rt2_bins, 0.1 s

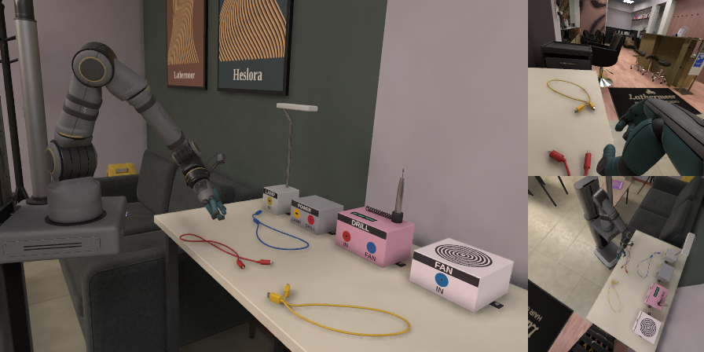R 438 -152 129, 56 -16 -81, -28 -96 0, 13, tips 14 21 90, 14 57 92, 6 37 62. Base. Camera 277 -1050 460, 27 93 -23, 96 -27 4

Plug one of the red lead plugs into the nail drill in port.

0 139 126 114 128 128 128 214 128 128 128 128 128 128 128 128 128 128 128 128
